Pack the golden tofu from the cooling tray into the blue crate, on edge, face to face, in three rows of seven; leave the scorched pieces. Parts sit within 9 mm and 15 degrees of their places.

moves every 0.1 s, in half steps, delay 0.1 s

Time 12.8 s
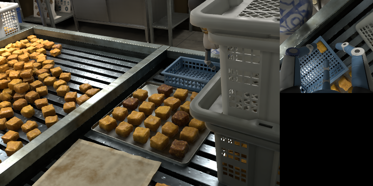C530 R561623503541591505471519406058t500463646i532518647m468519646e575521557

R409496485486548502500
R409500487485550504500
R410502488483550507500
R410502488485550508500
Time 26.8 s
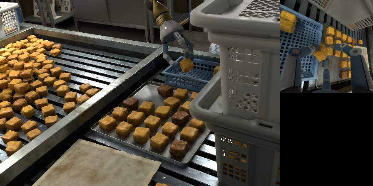C530 R532615504543563436428481433049t500468646i528516646m471517646e557525580

R555508546491448478500
R550506539494454480500
R544506534496462480500
R534506527499470484500
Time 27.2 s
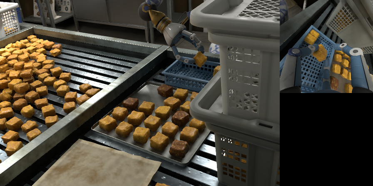C530 R544616514572550452453485413049t500468646i528516646m471517646e548531580

R524504518499476488500
R514502509
R505500503501496498500
hold
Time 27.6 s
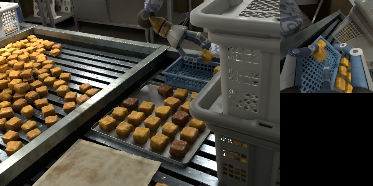C530 R549616518581544462464487408049t500468646i528516646m471517646e545533579

hold
R502500496508496511500t500502500i499500500m502498500
R505502494516492521500i498499499m503497499
R510504489518488527500t500503499
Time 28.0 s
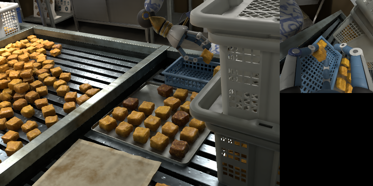C530 R549617517580550467467489406048t500468646i527516646m472517646e548531577

R510504489519486529500t500503499i498499499m503497499
R510504489522488533500
R511506490522488533500
R511510490521486530500
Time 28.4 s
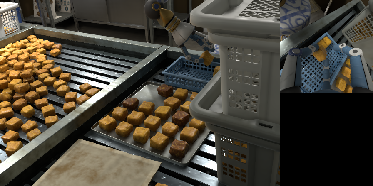C530 R551618516568571483478498402046t500469646i526515645m472516646e557525571

R511512490521488530500
R513518491520488532500
R513524491521488530500
R513532491518488527500
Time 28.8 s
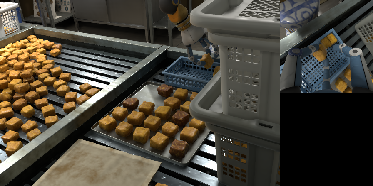C530 R553623514550586502487510401045t500469646i525515645m473516646e564523565

R513536491514490522500
R512532494508496515500
R508524497504498506500
R504514500
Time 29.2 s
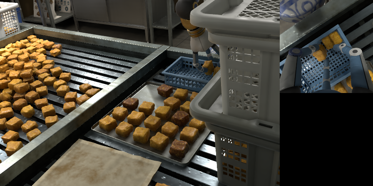C530 R556630513537592513491518402045t500469646i525515645m473516646e565524561

hold
hold
hold
R500498500503500499500t500501500m501499500
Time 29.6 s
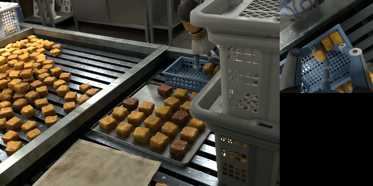C530 R556631513537592514491518402045t500469646i525515645m473516646e565524561

R501496503506500496500t500499500m500500501
R506496505509500495500i501501500m499500500
R511498510507500495500t500498500i502501500m499501500
R511498510504500497500t500498500i503502500m498501499
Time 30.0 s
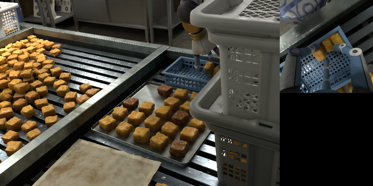C530 R558631514540590519492524403048t500468646i526515645m472517647e564525560

R509500509t500497500i503502500m497501500
R505498503t500496500i504502501m497502500
R499492497i504502501m497501500
R494474495498506499500t500498500m498501500
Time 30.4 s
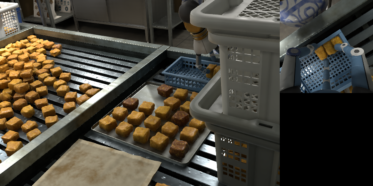C530 R558629515540590519491524403056t500464646i531518646m468518646e564524560

R487458489496514500500t500499500
R464462478493526501500t500499500
R439474464490534502500i501501500
R421488456490538502500
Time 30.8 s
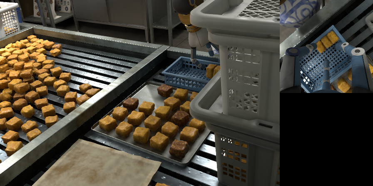C530 R548622508542591504471518406058t500463646i532518646m468519646e565523562

R414496452489540504500
R412502451488540506500
R412502451488542507500
R413502454488542507500
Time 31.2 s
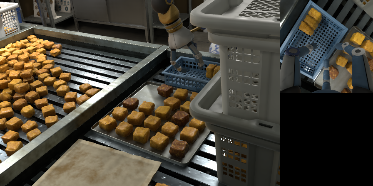C530 R531622498538592487446511417059t500463646i532519646m468519646e557528560

R413502454488542507500
R412502451489544510500
R414500452488544512500
R417500451489544513500e479518492
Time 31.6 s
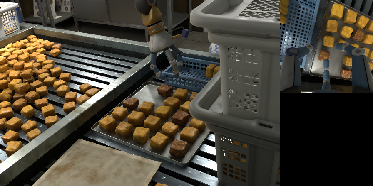C530 R512623487525592470422501438059t500462646i532519646m468519646e551533558

R416502453491544514500e482520487
R416504453491544514500
R419504452491546514500
R419510452492546516500
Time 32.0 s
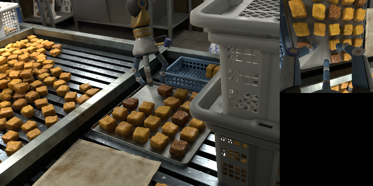C530 R492623477505591460406491468059t500462646i532519646m468519646e547538553

R419518452494544517500
R424524455495540515500
R435526460496534513500
R450522470497528510500
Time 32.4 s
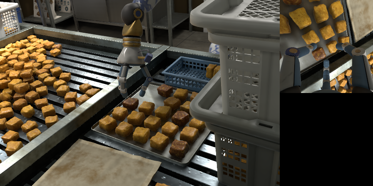C530 R475628467483590459402481497059t500462646i532519646m468519646e545546543

R465516476498520508500
R482508487499510506500
R495502496
hold
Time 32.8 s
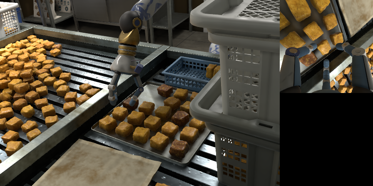C530 R470630464477589460403477506059t500462646i532519646m468519646e544549539

hold
R500512500
R499524497
R496528494
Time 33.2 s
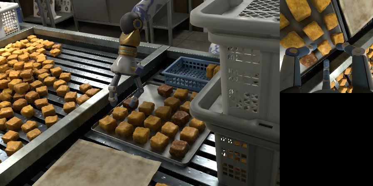C530 R470634464476589460403477506059t500462646i532519646m468519646e544550539

R496526494
R495522493
R495514491
R496508494
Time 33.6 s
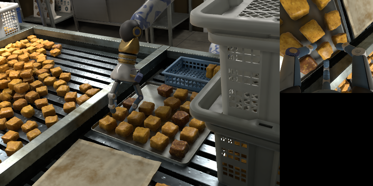C530 R469638462476589461403477506059t500462646i532519646m468519646e542554537

hold
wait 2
Rt500505500i496498500m504498500
hold
Ri496498500m504498500
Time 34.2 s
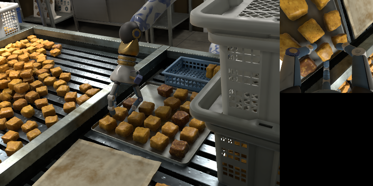C530 R469638462476589460403477506055t500465646i531518646m469518646e542554537

Rt500501500i500499500m501499500
Ri500499500
Rt500501500m501499500
R502488501500498500500i499500500
